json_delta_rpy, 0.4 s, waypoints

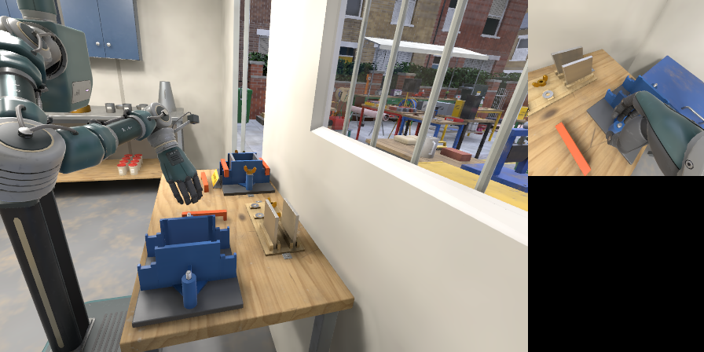R 416 -206 148, 19 24 -95, 41 -90 -14, 27, tips 15 28 123, 21 69 125, 4 71 125, -12 71 121, -27 73 109. Base. Camera 437 -885 478, 24 89 -38, 97 -24 6

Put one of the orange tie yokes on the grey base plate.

{"arm": {"position": {"x": 12.2, "y": 134.6, "z": -29.6}, "rotation": {"roll": -11.9, "pitch": -7.5, "yaw": 25.3}, "grip": 0.32, "thumb": {"thumb_x": 0.0, "thumb_y": -4.0, "thumb_z": 1.0}, "index": {"index_x": 0.0, "index_y": 1.0, "index_z": 1.0}, "middle": {"middle_x": 0.0, "middle_y": -1.0, "middle_z": 1.0}, "ring": {"ring_x": 0.0, "ring_y": -0.6, "ring_z": 0.0}, "little": {"little_x": 0.0, "little_y": -0.2, "little_z": 0.0}}}
